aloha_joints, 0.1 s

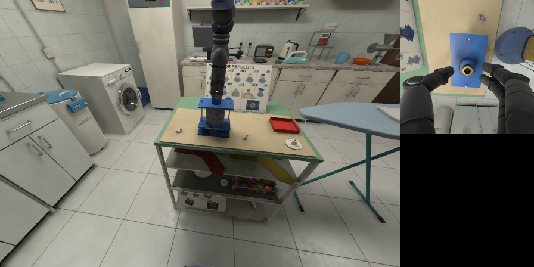R joints 139 14 -122 95 -69 46 -12, 743 -7 235, -1 0 -100, -100 4 1, 57, tips 0 -41 176, 15 40 178, -15 39 178. Torso joints 458. Base. Camera 141 7 465, 77 8 -63, 11 -99 0
[2.433, 0.242, -2.133, 1.660, -1.199, 0.800, -0.206, 0.38, 0.000, -0.041, 0.176, 0.015, 0.040, 0.178, -0.015, 0.039, 0.178, 0.458, 0.000, 0.000, 0.000]

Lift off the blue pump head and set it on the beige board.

[2.409, 0.254, -2.124, 1.681, -1.184, 0.768, -0.183, 0.38, 0.000, -0.041, 0.176, 0.015, 0.040, 0.178, -0.015, 0.039, 0.178, 0.458, 0.000, 0.000, 0.000]
